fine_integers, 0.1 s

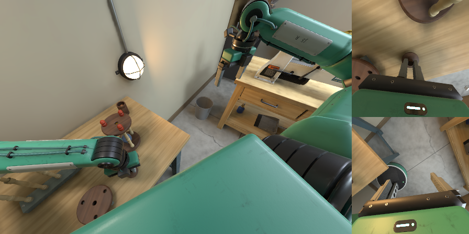R 408 -436 280, 0 0 -100, 0 -100 0, 110. L 332 72 29, 0 -1 -100, -10 -100 1, 15. Base. Camera 122 -37 566, 56 -29 -78, -46 -89 0
40830,-43642,28011,-31398,-9,35,11000,33176,7189,2923,31310,-1504,-14,1467,0,0,0

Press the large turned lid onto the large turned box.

40808,-43633,28027,-31408,-9,18,11000,33245,6891,5683,31307,-1507,0,42,-4,1,2
